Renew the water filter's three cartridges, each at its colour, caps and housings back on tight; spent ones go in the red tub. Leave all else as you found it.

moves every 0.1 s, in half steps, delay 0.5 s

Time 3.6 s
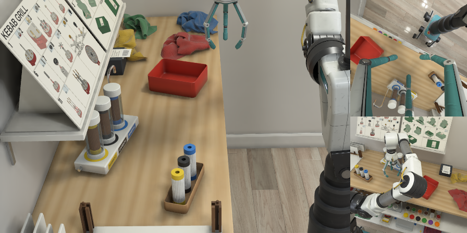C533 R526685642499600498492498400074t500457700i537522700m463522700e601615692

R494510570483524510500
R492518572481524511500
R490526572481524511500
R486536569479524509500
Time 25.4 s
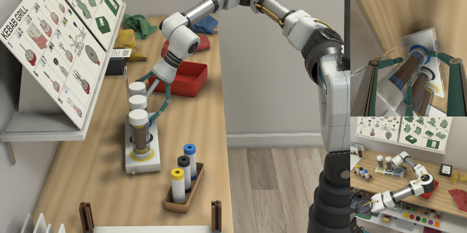C533 R451738627440578482561531428068t500474701i556532700m474517701e552663705

R512494500500504500500
hold
hold
hold
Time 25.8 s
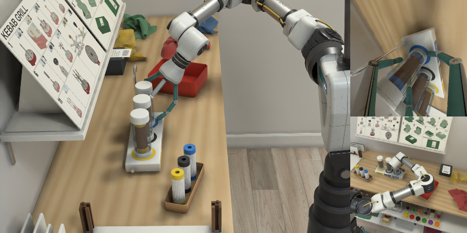C533 R456738628438578489553532421069t500474702i556532700m474517701e554661706

Rt500504499m505497499
Rt500501500m499500500
Rt500499500i501501500
Rt500499500i502501500m499501500
Rt500498499i503502500m500501499
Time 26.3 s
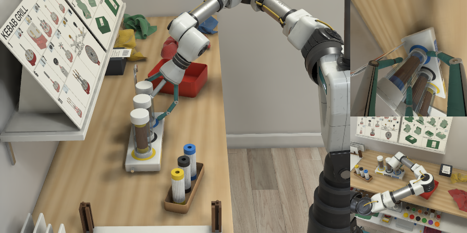C533 R456738628438578490552532420068t500474702i556532700m474518701e553661705

Rt500498499i503502500m500501499
Rt500491498i505503500m493504498
Rt500489499i503502500m492503498
Rt500489499i501500500m494501499
Rt500495500i498499500m497500500
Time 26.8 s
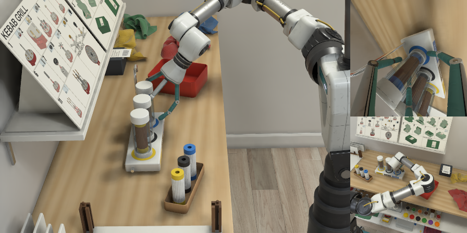C533 R457738629438578491551531420074t500471702i557533700m470519702e553661705

Ri497498500m498500500
Ri496498500
Ri496498500m498500500
Ri496498500
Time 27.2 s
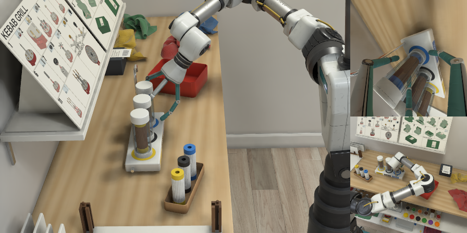C533 R457738629438578491551531420089t500461700i561536700m465522699e553660705

Rt500501499i496498500
Ri496498500
Ri496498500
Ri496497500m498501500
Ri496497500
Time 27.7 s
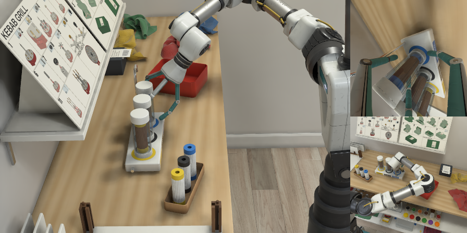C533 R457738629438578491551531420087t500457700i557533700m464521699e553661705

Ri496498500
Ri496498500
Ri496498500
Ri496498500
Ri496498500m497502500
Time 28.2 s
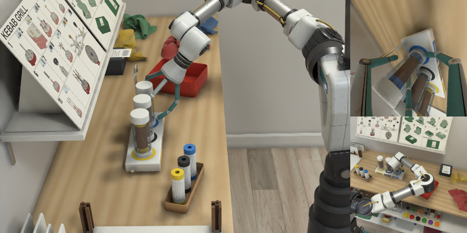C533 R457738629438578491551531420082t500458699i551530700m464520699e553661705

Ri496498500
Ri497498500
Ri497498500
Ri497497500
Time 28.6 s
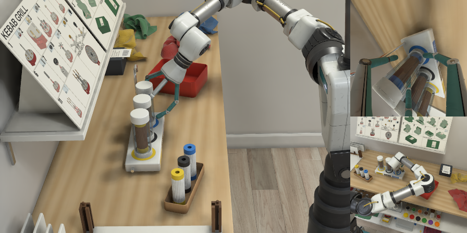C533 R457738629438578491551531420078t500458699i546527699m464520699e553661705

Ri496497500
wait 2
R501496496i495497499
R506496497
R516496496
R524490497i495497500m498503500
R528482498
R526470498i500500501
R522456499m500501500
R512444498501500494500i499500500m501499500e514482502
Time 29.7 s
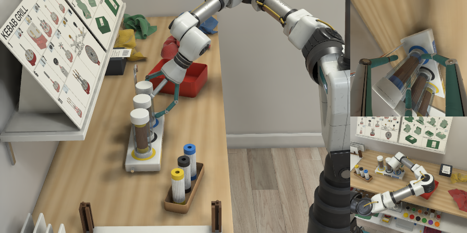C533 R458738629438578491551531420075t500458699i541524699m463520699e553661705

R500434498503500481500m502498500e496468486
R487430496506498469500i499499500e476460471
R479430495506498459500e455458454
R477436493505498453500
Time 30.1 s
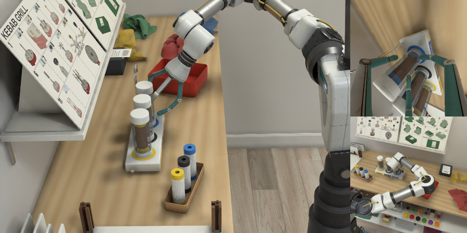C533 R461735629438578491551532420073t500458699i537521699m462523699e556660707

R475446492505498453500
R477458491507498452500
R479470493507498452500
R483478492507498452500
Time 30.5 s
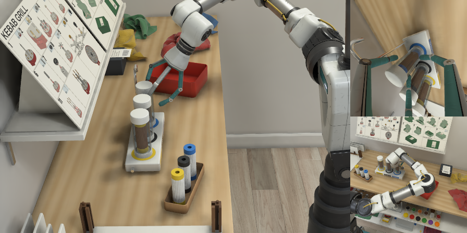C533 R462726629444583492554529421072t500458699i536521699m463522699e556655705

R485486494507498452500
R489490495507498461500
hold
hold
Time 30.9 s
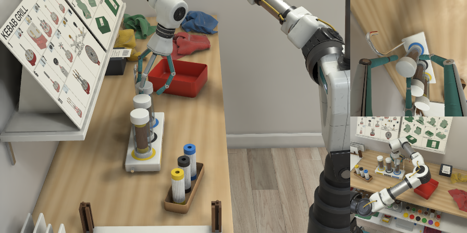C533 R459718629469595495561516422071t500458699i536521700m464521699e546649694

hold
R504496497500500500500
hold
hold
